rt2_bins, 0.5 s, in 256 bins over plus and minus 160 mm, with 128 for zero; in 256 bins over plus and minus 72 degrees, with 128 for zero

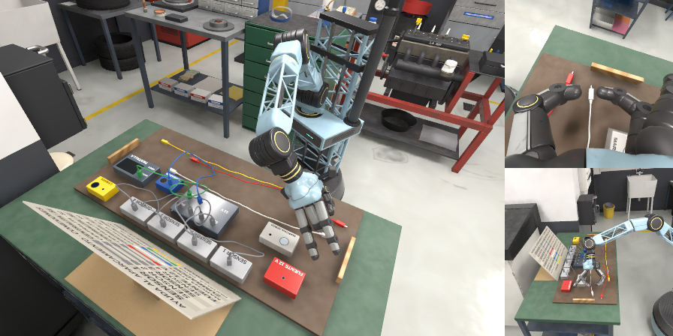R 612 646 81, -41 59 -70, 77 63 8, 23, tips 0 -24 158, 30 124 157, 0 23 160, -30 125 157. Base. Camera 1082 889 704, -44 -58 -68, -83 56 5

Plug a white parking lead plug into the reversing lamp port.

0 135 129 112 129 126 129 216 128 128 128 128 128 128 128 128 128 128 128 128 128 128 128
